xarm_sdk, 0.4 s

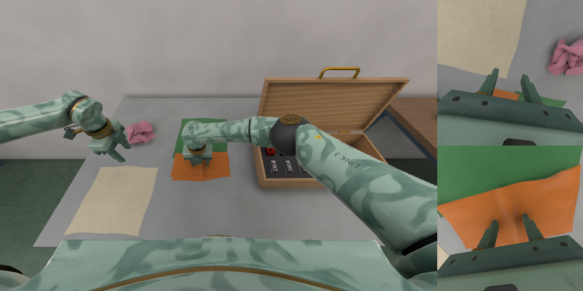R 436 81 13, 1 0 -100, 2 -100 0, 51. L 418 356 131, 0 -1 -100, 100 0 0, 48. Base. Head 0 54. Camera 122 0 593, 58 0 -81, 0 -100 0
right.set_servo_cartesian([436.2, 81.5, 13.5, 180.0, -0.4, 1.0])
right.set_gripper_position(397)
left.set_servo_cartesian([418.2, 356.4, 131.4, -179.9, 0.5, 90.0])
left.set_gripper_position(373)
base.move(0.0, 0.0, 0.0)
head.move(0.1, 54.4)

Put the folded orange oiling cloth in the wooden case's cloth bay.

right.set_servo_cartesian([435.7, 81.7, 11.0, 179.9, -0.3, 1.1])
right.set_gripper_position(354)
left.set_servo_cartesian([418.6, 356.4, 131.4, -179.9, 0.5, 90.0])
base.move(0.0, 0.2, 0.0)
head.move(0.0, 54.4)
